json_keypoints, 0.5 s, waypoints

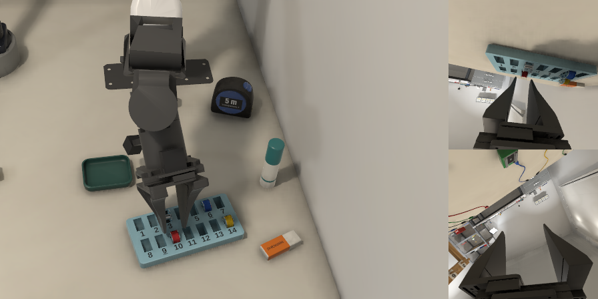R 256 -314 123, 98 4 -20, 3 94 33, 75. L 419 277 39, 69 13 -71, -18 98 0, 26. Camera 878 194 733, -63 20 -75, 19 98 9
{"right": {"points": [138.8, -318.7, 147.0, 254.7, -358.9, 107.0, 257.6, -269.1, 138.1]}, "left": {"points": [336.5, 261.1, 124.1, 415.1, 299.4, 38.7, 423.5, 253.9, 38.6]}}

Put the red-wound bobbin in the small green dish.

{"left": {"points": [342.7, 262.0, 114.1, 421.4, 300.2, 28.7, 429.8, 254.7, 28.6]}}
